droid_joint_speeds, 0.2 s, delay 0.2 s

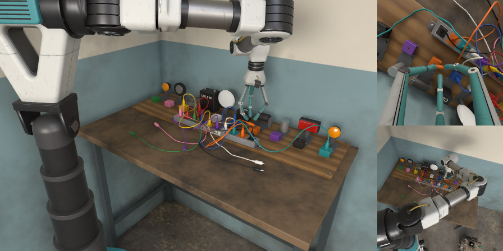R joints 75 79 -97 94 85 -68 -48, 466 -581 84, 0 0 -100, 44 90 0, 23, tips 0 -18 200, 15 9 200, -16 9 200. Torso joints 458. Base. Camera -655 -488 608, 88 13 -46, 14 -99 -1

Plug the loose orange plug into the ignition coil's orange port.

[-0.07, -0.03, -0.02, -0.05, -0.01, 0.09, -0.17, 0.86, 0.000, 0.000, 0.000, 0.000, 0.000, 0.000, 0.000, 0.000, 0.000, 0.000, 0.000, 0.000, 0.00]
